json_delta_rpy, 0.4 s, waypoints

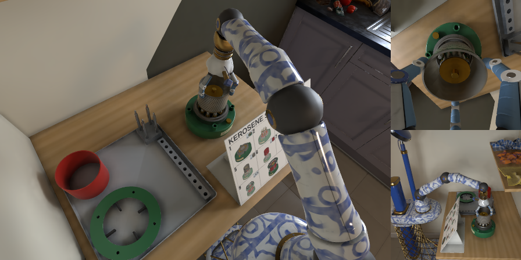R 643 -169 1054, 4 2 -100, 83 55 5, 111, tips 0 -65 147, 54 31 147, -55 30 147. Base. Camera 264 264 1636, 39 -37 -84, -62 -78 5

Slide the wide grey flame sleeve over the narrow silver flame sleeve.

{"arm": {"position": {"x": -1.3, "y": -0.3, "z": -29.0}, "rotation": {"roll": 0.1, "pitch": 0.1, "yaw": -0.6}, "grip": 0.68, "thumb": {"thumb_x": -1.0, "thumb_y": 18.9, "thumb_z": 0.0}, "index": {"index_x": -25.3, "index_y": -14.3, "index_z": -1.9}, "middle": {"middle_x": 26.8, "middle_y": -14.3, "middle_z": -1.9}}, "base": {"forward": -0.1, "left": 0.0, "turn_left": 0.0}}
